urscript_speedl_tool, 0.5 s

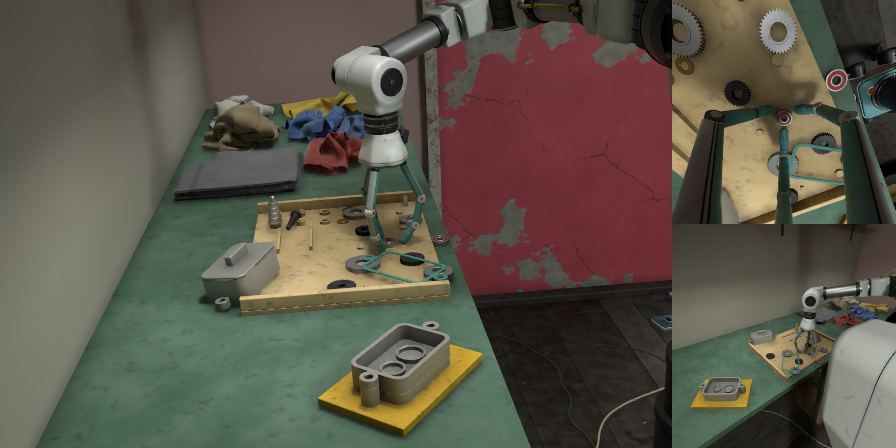R 50 587 1387, 1 100 0, 52 -1 -86, 37, tips 0 -25 200, 22 12 200, -22 12 200. Base. Camera 608, -3 37 93, 100 8 0

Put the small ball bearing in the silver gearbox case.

speedl(in_tool([0.000, 0.000, 0.000, 0.00, 0.00, 0.00]), a=5)
rq_move(222)
set_thumb([0.000, 0.017, 0.000])
set_index([-0.015, -0.009, 0.000])
set_middle([0.014, -0.009, 0.000])
set_base([0.000, 0.000, 0.000])
